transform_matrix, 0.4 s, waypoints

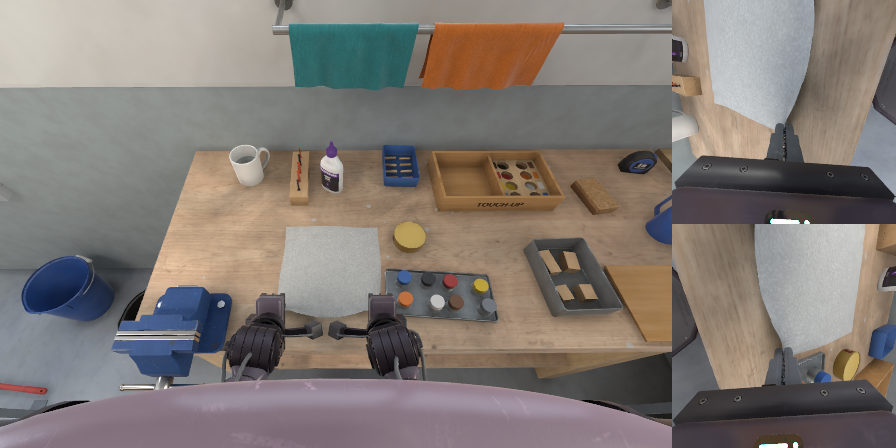R 341 -87 22, 57 0 -82, 82 0 57, 2. L 341 124 22, 57 0 -82, -82 0 -57, 2. Base. Head 0 56. Camera 123 0 689, 56 0 -83, 0 -100 0
right matrix: 0.000 0.819 0.574 0.341 1.000 0.000 0.001 -0.087 0.001 0.574 -0.819 0.022; gripper: 0.002
left matrix: 0.000 -0.821 0.572 0.341 -1.000 -0.001 -0.002 0.124 0.002 -0.572 -0.821 0.022; gripper: 0.002
base: 0.000 0.000 0.000
head: -0.001 0.978

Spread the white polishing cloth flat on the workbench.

right matrix: 0.000 0.881 0.474 0.340 1.000 -0.001 0.001 -0.087 0.002 0.474 -0.881 0.029; gripper: 0.042
left matrix: -0.001 -0.879 0.476 0.339 -1.000 0.003 0.003 0.123 -0.004 -0.476 -0.879 0.029; gripper: 0.041
